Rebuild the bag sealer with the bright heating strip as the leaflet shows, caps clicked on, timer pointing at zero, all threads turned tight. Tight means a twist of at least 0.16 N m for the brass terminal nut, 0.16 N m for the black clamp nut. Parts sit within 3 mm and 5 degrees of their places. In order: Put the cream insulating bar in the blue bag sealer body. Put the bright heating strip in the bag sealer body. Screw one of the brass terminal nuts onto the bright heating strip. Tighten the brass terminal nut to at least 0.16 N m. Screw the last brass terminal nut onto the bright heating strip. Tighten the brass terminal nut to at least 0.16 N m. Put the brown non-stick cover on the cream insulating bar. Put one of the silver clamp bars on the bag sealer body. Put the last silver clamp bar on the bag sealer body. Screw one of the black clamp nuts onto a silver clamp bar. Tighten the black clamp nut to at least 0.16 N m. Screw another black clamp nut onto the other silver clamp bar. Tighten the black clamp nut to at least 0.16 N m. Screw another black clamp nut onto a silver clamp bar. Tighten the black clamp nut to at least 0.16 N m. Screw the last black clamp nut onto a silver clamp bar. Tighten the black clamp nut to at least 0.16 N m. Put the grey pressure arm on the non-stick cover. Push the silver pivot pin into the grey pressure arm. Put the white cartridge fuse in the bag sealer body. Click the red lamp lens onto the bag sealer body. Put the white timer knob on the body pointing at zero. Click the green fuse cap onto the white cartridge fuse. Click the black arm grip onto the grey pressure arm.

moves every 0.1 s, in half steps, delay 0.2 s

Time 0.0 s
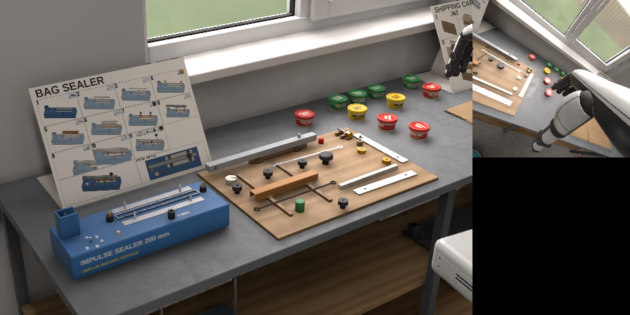C528 R644657645500600500457500590136t521485675i530648677m506649678r482650673l460647646e652567519

hold
Ri499500500m500498500
Ri497500500m500473498r500485502l500497502
Ri494500500m501437479r501441491l502469509
Ri493500499m502422446r502416458l509424494
Rm503444439r503428424l511413455
Rm502476456r501467433l506445432
R500500500m501495483r501494464l502484451
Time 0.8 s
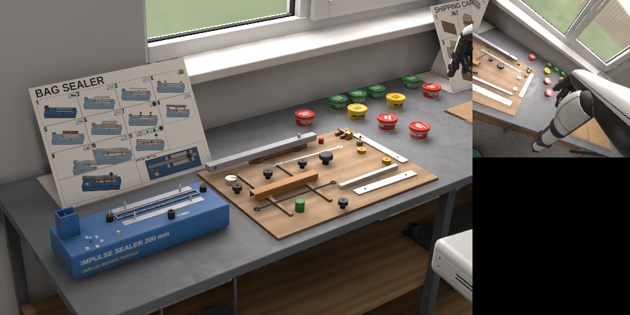C528 R644657645500600500457500590098t521484675i522644678m508564621r485557615l469558623e652567519

Rm500498491l501501481
Ri499501500m500500493r501500498l501501494
R500494500t500506501i499496500l501501495
R500490500t500511501i500490500l500501496
R500490498t500513501i500488500
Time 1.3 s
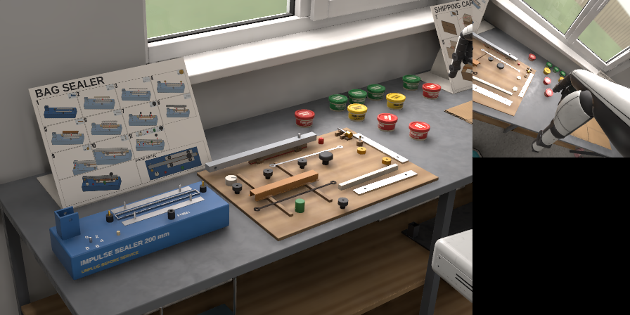C528 R644657645500600500457500590095t521486676i521642678m509562606r486557594l470555586e652567519

Rt500513500i500489500
Rt500512500i500488500
Rt500513500i500488500
Rt500513500i500489500
Rt500512500i500488495
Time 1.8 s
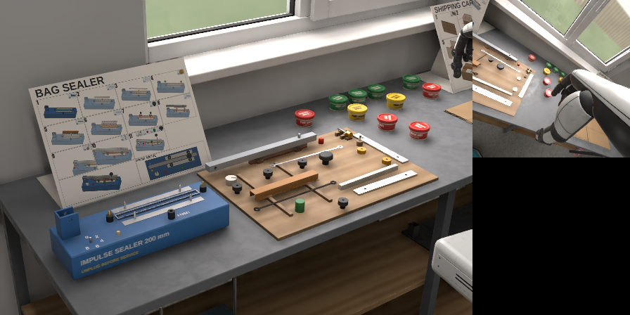C528 R644656645500600500457500590062t522508677i521620678m509562605r486557594l469555585e652567518

Rt500510499i500488489 B501504500
Rt500509494i501488482 B501512500
R498498500t500510486i502489483 B502522500
Rt500509484i502490490 B504532500
Rt500503491i502490496 B505540500
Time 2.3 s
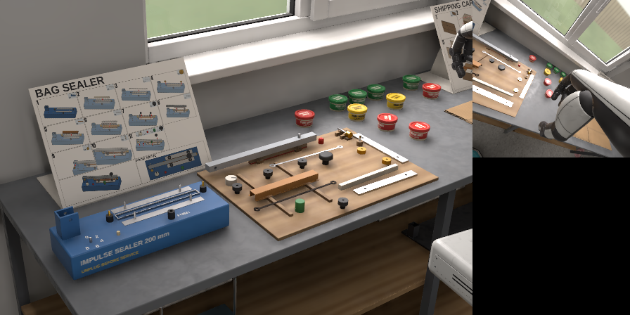C528 R638656643499600499457500590033t522526667i523600658m509562605r486557594l469555585e647567517

Rt502506491i501494500 B506548500
Rt502510494i501495500 B507555500
Rt502511495i500495500 B507559500
Rt501508498 B508564500
B508567500
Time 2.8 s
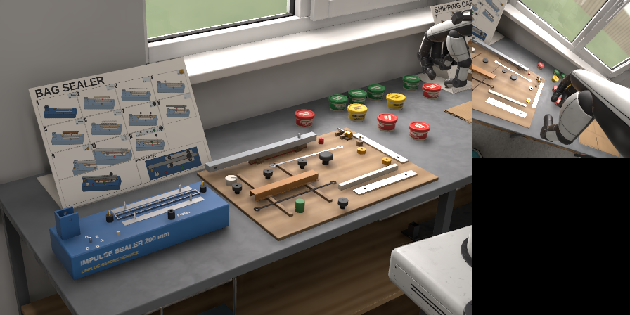C528 R614656635500600499457500590018t524538655i525591657m509562605r486557594l469555585e621567508

B508569500
Rt500501500 B508569500
Rt500501500 B508566500
Rt500502500 B508565499
Rt500500499i500498499 B507559499
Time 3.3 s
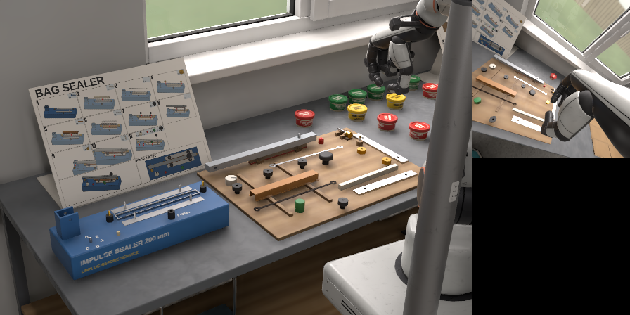C528 R575656622500600500457500590012t524542655i525589657m509562605r486557594l469555585e586567496

Rt500504499i501494498m500500498r500501497l501500498 B506555500
Rt500501500i500499500m500500501r500500499l501500500 B506549500
Rt501504499i501497499m500500499r500500498l501500498 B505541500
Rt500500501i500502501m500500502r500500501l500500501 B504532500
R504500500 B503524500
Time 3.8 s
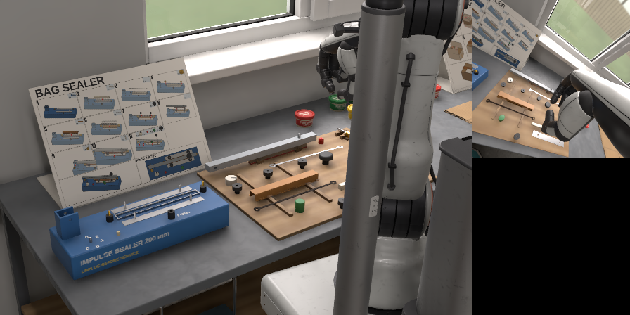C528 R550656613500600500457500590007t525545654i525587656m509561604r486557593l470555584e560567487

B502514500
hold
hold
hold
hold
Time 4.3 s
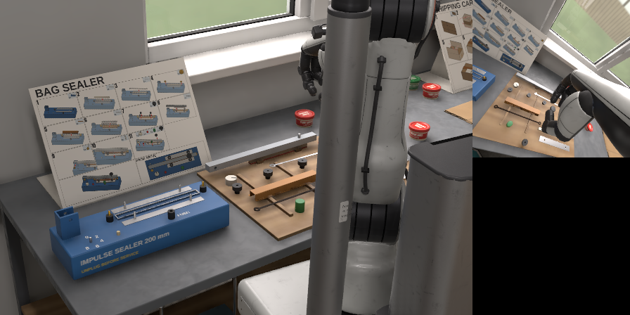C528 R546656612500600500457500590009t525545655i525588657m509561606r486557593l470555585e553567485

hold
R500502500
R500510500e500512500
R500526498e500528500
R500542498e500540500
R500552500e500542502
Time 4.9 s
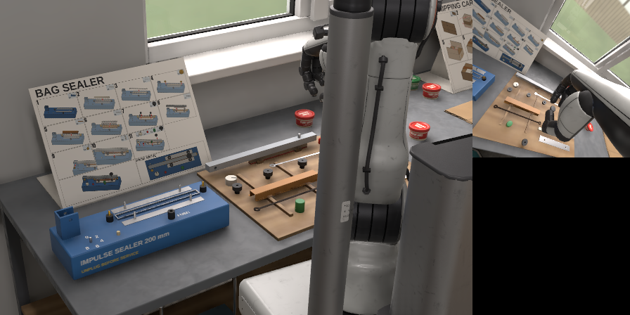C528 R546659612500600499457500590009t525545655i525588657m509561606r486557593l470555585e553570485

R500548500e500542502
R502544500e500542500
R502540500e500542498
R500540500e500542498
R500536498e500544498
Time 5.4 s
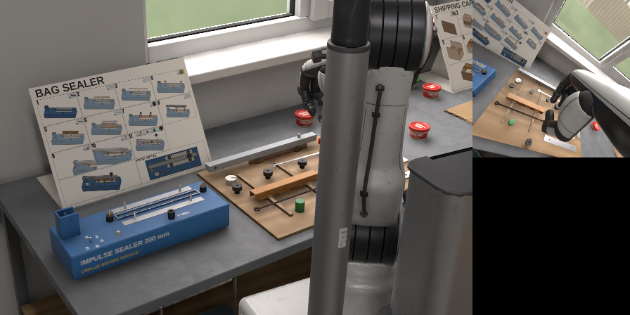C528 R546671612500600499457500590009t525545655i525588657m509561606r486557593l470555585e553581486

R500524500e500540496
hold
hold
hold
hold
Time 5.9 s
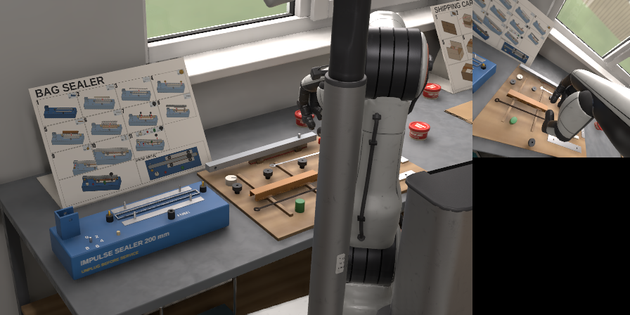C528 R546677612500600500457500590009t525545655i525588657m509561606r486557594l470555585e553588485

hold
R516512509498498500500
R535526522498496498500
R554540537496496498500
R568548545496494498500
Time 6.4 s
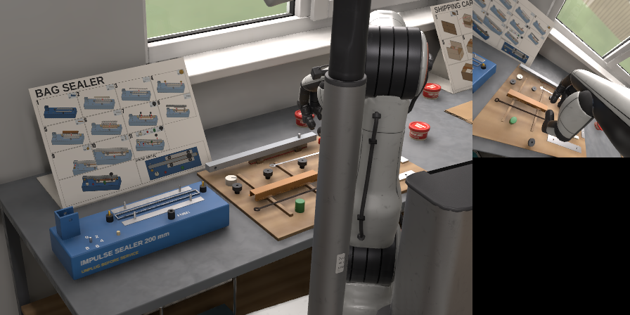C528 R548679613500600499456501590009t525545655i525588657m509561606r486557594l470556585e553588489

R574556548496494498500
R574556548498494496500
R577556550498494496500
R577556552496494496500
R577556552496494496500
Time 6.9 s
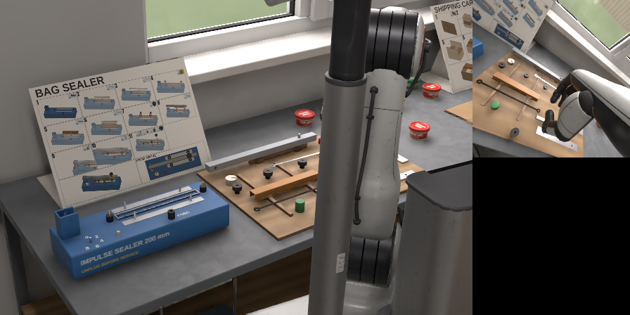C528 R568694627502600494450506586009t525545655i525588657m509561606r486557594l470556585e560590513

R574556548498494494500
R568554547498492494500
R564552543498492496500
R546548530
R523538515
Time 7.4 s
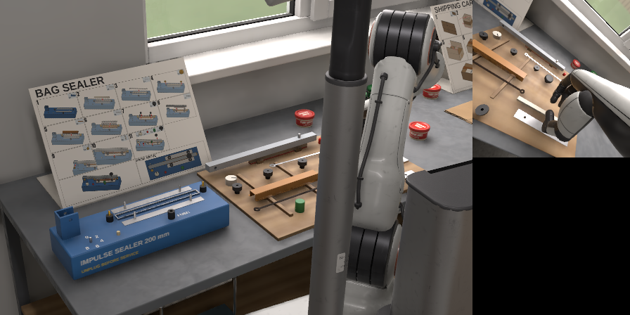C528 R586708639505599490445512583009t524545655i525588657m509561606r486557594l470556585e571599536

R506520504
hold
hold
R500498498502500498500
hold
